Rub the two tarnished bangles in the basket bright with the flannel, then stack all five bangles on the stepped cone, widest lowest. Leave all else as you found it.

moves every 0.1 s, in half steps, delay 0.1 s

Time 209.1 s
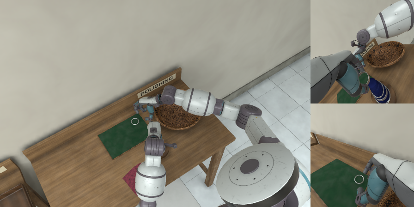C555 R462887498471589466425501566034t523521639i523596641m509554593e605842462 L487859446497597522512522403046t522477653i529411654m505411654e476885323

R475522533504504499500 Lt502462489
R488512515
R497504505
hold
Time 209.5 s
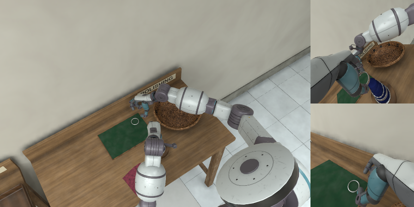C555 R458890504471590468426500567034t523521639i523596641m509554593e600842462 L487859446498597522512522403046t522477653i529411654m505411654e476885323

hold
hold
hold
hold
hold
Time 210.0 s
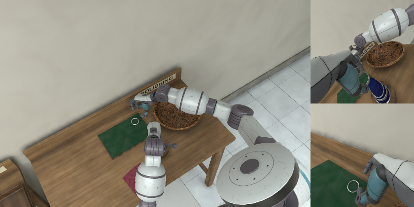C555 R458890504471590469426500567034t523521639i523596641m509554593e600842462 L487859446498597522512522403046t521477653i529411654m505411654e476885323

R501502498
hold
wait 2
R515490483498498499500t499498503i499502503 L483502485502496501500
R533480463498496501500t499495508i499502507 L465506470506490500500
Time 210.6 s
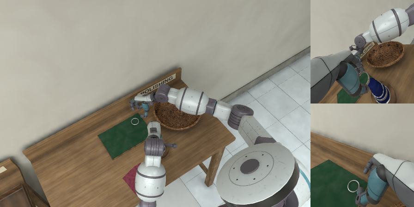C555 R458891504471590469426500567034t523521639i523596641m509554593e600842461 L487859446498597522512522403046t521477653i529411654m505411654e476885323

R552470444497494503500t499494512i499504513 L445508452509484496500t501462489
R562466430495494505500t500492511i499509511e586500503 L435508441512482495500
R568464425493494504500t499492507i500506506e591494502 L430510438514480495500
R571466422491492504500t502495502i500506501 L433510442513482497500
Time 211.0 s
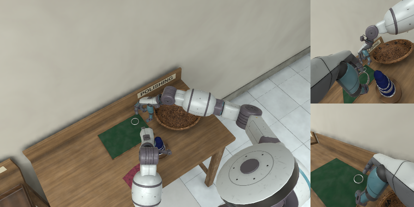C555 R467885493470589466424499565045t522514650i522602653m509554593e614843462 L476861437497596528522528407046t520477653i529411654m505410654e476888310

R571468422491490504500t502497500i500503500 L448508455509486498500
R571472422493490504500t502498500 L465506470504488499500
R571478422490492506500t499498500 L483504485502494499500
R571480422490492506500t498499500e582486487 L495502497
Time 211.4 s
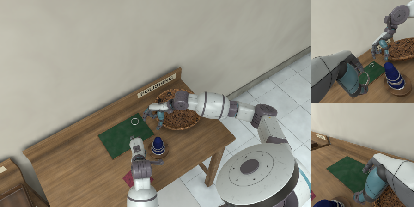C555 R482878476469587461421500561053t524508653i522608654m509554593e633842461 L465862427496594534533534412046t519477653i529411654m505410654e478890295

R560490423493492504500t498500500e570486488
R542500428493492502500
R513522435
R489534449
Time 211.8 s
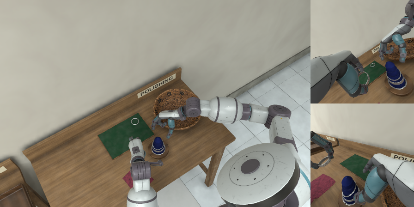C555 R495876459469584455418499557054t522507653i522608654m509554593e648840458 L464862427496594535534534412046t519477653i529411654m505410654e478890294

R477538461498498501500
R481532472
R487528478
R492522485 Lt504462490
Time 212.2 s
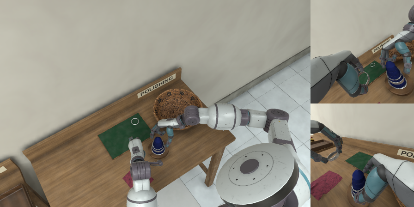C555 R491883450469583453417500556054t522507653i522608654m509554593e646845455 L464863427496594535534534412046t519477653i529411654m505410654e478890294

R496512493
hold
hold
hold
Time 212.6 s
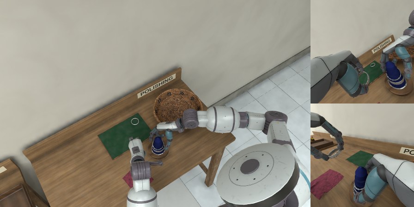C555 R490886448469583453417500556054t522507653i522608654m509554593e645847454 L464862427496594535534534412046t520477653i529411654m505410654e478890294

R500500500
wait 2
Rt500504500i500495500
R498500499t500506498i500494497
Ri500494496
Rt500505494i501494492
Rt500504493i501496492
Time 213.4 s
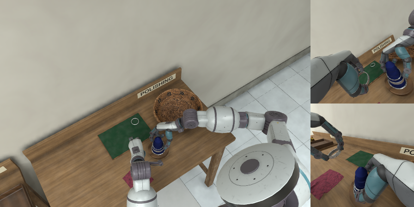C555 R490886448469583453417500556043t522514651i522601650m509554593e645847454 L464862427496594535534534412046t520477653i529411654m505410654e478890294

Ri499500500
Rt500502495
Rt501501498i500499499
Rt500501498i501499497
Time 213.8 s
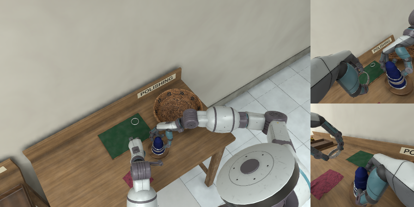C555 R490886448469583453417500556040t522518644i521601649m509554593e645847454 L464862427496594535534534412046t520477653i529411654m505410654e478890294

Rm500500499
Ri500500498
Ri500498498
hold
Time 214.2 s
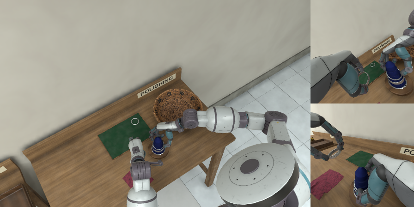C555 R490886448469583453417500556038t522518643i522599645m509555593e645847454 L464862427496594535534534412046t520477653i529411654m505410654e478890294

hold
Lt505462489
hold
Ri500499500m499500501
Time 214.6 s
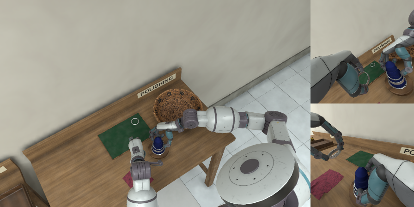C555 R490886448469583453417500556038t522518643i522598644m509554592e645847454 L464863427496594535534534412046t520477653i529411654m505410654e478890294

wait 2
R498498499
R498498501t500498503i500501503
R498496501t499495508i499505510m501500501
R498496499t499493510i499504510
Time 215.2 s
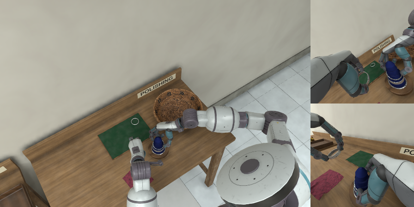C555 R490885449469583453417500556038t522518643i522598645m508554593e645847454 L464862427496594535534534412046t521477653i529411654m505411654e478890294

R498496499t496493507i499508506
R501498498500502500500t500495503
R502500499500508500500t503497501i500504500
R503504497500514500500t504497500
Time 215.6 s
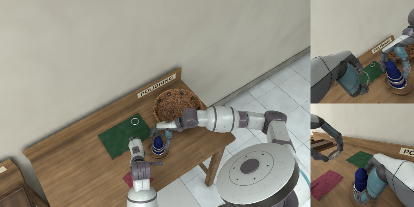C555 R490885449468582454418500557052t520509653i521608654m509554594e645848454 L464863427496594535534534412046t521477653i529411654m505411654e478890294

R505508497500524500500t500498500m500500499
R507508498500532500500
R509508498499538502500
R509508498499538502500e510540463
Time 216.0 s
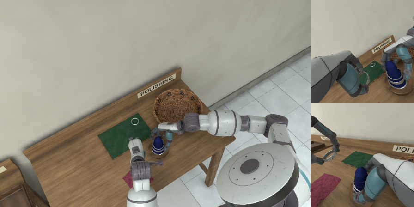C555 R491886449459582460430500571054t522507653i521608654m509555593e648854448 L464863427496594535534534412046t521477653i529411654m505411654e478890294

R509510498499538502500e505542460
R508510500499538502500e497548458
R509512498500538500500e493550457
R507508498500534500500
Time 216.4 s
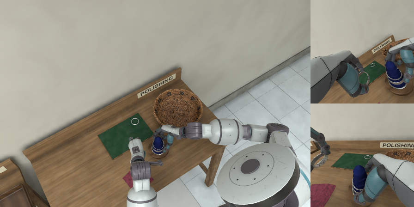C555 R492887449450581470449500586054t521507653i521608654m509554593e648861442 L464862427496594535534534412046t521477653i529411654m505411654e478890294

R504504499500524500500
R502504499500516500500
hold
R500502500
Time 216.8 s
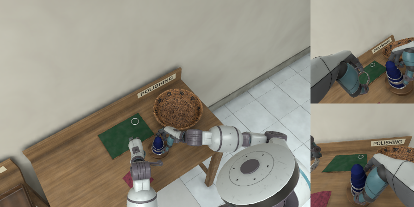C555 R493889449444581480467500594054t521507653i521608654m509554593e646868435 L464862427496594535534534412046t521477653i529411654m505411654e478890294

hold
hold
hold
R499500504
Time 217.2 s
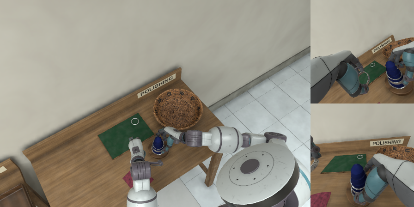C555 R493889449444581481467500594054t521507653i521608654m509554593e646868435 L464862427496594535534534412046t521477653i529411654m505411654e478890294

R498502508
R496502507
R497500505
R497498503
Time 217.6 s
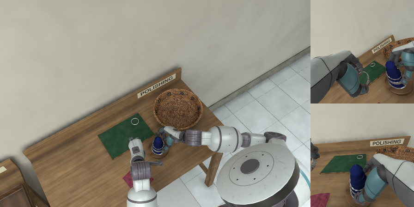C555 R492889450445581480467500594054t521507653i521608654m509554593e646868435 L464863427496594535534534412046t521477653i529411654m505411654e478890294

R499496504
R499494502
R499492502 Lt503462490
R500492500
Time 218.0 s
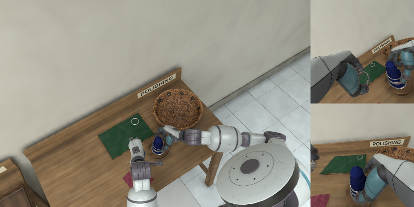C555 R492888451445581481467500594054t521507653i521608654m509554593e645868436 L464862427496594535534534412046t521477653i529411654m505410654e478890294

R500492500
R499492502
R499492502
hold
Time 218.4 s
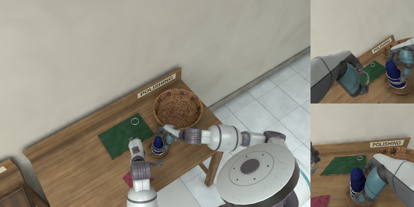C555 R492887451445581481467500594054t521507653i521608654m509554593e645868436 L464862427496594535534534412047t520477653i529411654m505411654e478890294

hold
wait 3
R501504496
R504510493
R504514493
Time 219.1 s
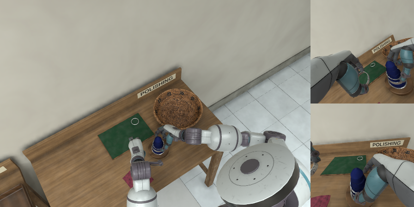C555 R492887451445581481467500594054t521507653i521608654m509554593e645868436 L464862427496594535534534412047t520477653i529411654m505411654e478890294

R501514498
R497510503
R497504505
R497500505
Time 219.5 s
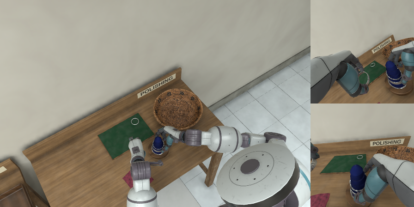C555 R492889451445581480467500594054t521507653i521608654m509554593e646869435 L464862427496594535534534412047t520477653i529411654m505411654e478890294

hold
R499498504
R499496504
R499494504
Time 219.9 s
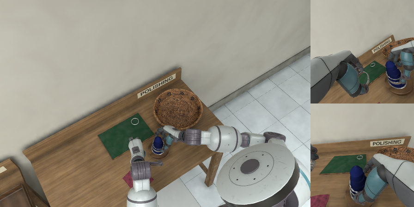C555 R492889451445581481467500594054t521507653i521608654m509554593e645869435 L464862427496594535534534412047t520477653i529411654m505411654e478890294

R499494502t500501500
R499494502
R499494502
R499492502t501502500
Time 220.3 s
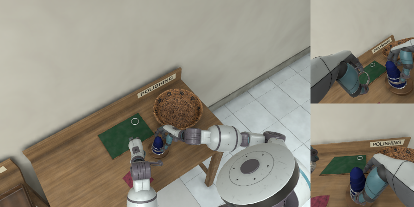C555 R492888452445581481467500594055t521506653i521608654m509554593e645868436 L464862427496594535534534412047t520477653i529411654m505411654e478890294

R499492502e498494508
R500494500e498494506
Rt501503500e499498502
hold
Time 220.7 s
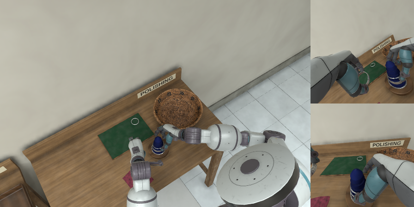C555 R492886452445581481467500594055t521506653i521608654m509554593e645867437 L464862427496594535534534412047t520477653i529411654m505411654e478890294

Rt501504500
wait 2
R499506502 L517498515498504501500
R500510500 L537494531493510502500
R500512500 L557490551491516504500
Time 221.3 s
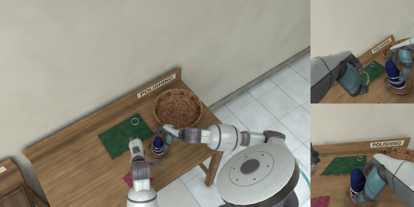C555 R491887452445581481467500594054t521507653i521608654m509554593e645868437 L465862428496594534533534412047t520477653i529411654m505411654e478890296

R502510499t501503501 L570490562488518505500
R503506495 L574490563486520505500
R509500490 L571488559489520503500
R517486492t500501500 L556490546491516502500
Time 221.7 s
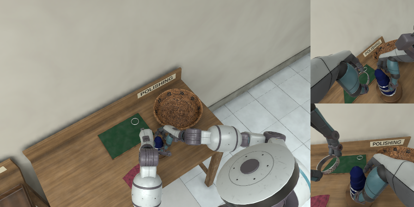C555 R492889451445581481467500594052t522509654i521608654m509554593e645868436 L479861440497596527520527406047t520477653i529411654m505411654e476887312

R527468499t499498500 L539494531493512502500
R544448512e541460524 L521496516
R553436527500498500500t499500499i500498500e551442532
R529448560503490497500t500503499i500494498e532438544
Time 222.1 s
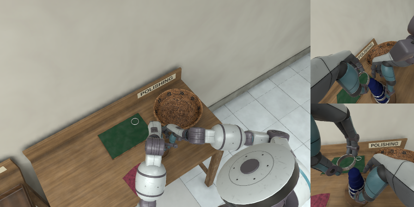C555 R498882451444581481467500595052t522509654i521608654m509554593e651864437 L488859447497598522511522403047t520477653i529411654m505411654e475884323

R497468588503484495500t500507494i501491492e501442550
R472488604502480492500t502510487i501492491
R460494609504478493500t500504493i501496492 Lt502462489m501515495
R450504602504478493500i501497492
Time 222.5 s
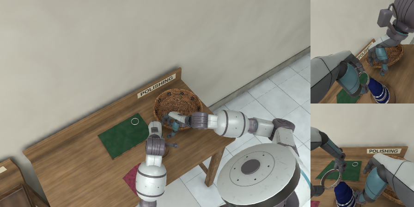C555 R500875467449583477458499591040t522516648i522598648m509554593e652852447 L488859447497597522511522403047t520477653i529411654m505411654e476884323

R440510593506478493500t500501496i501498495
R428520582505478495500t501505494i500500501
R418528573505478495500t501508494i499498504m500500497e405488530
R411536563506480493500t500500499i500500499m499500500e396490526
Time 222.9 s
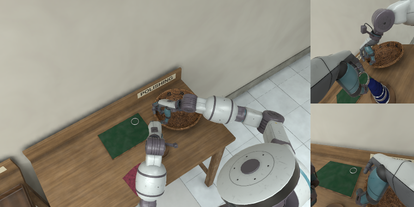C555 R486878489459587471441499581034t523521640i523597643m509554593e632847457 L488859447497597522511522403046t519477653i529411654m505410654e476884323

R407540554506482493500t500498500m500500501
R406544543506482493500t500497500
R412542536505484495500
R428534528505488497500
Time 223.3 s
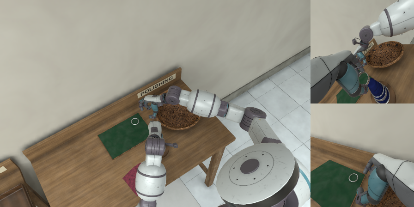C555 R469885499467589469431500573034t523521639i523596641m508554593e614846460 L488859447497598522511522403046t519477653i529411654m505410654e476884323

R452526518505492497500
R475512510504496499500
hold
hold
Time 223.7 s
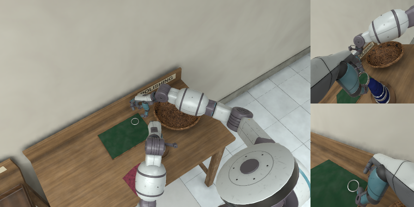C555 R458890504471590468426500567034t523521639i523596640m509555593e600845460 L488859447497597522511522403046t519477653i529411654m505410654e476884323

R501500498500500500500
hold
hold
Lt504462490
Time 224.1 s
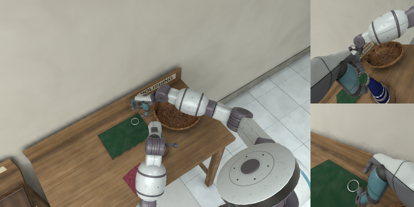C555 R458890504471591468426500567034t523521639i523596640m509555593e600845459 L488859447497597522511522403046t519477653i529411654m505410654e476884323

hold
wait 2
R490516485 L510512503501502496500
R481530470 L517526507500502492500
R478538465 L515544506500502492500
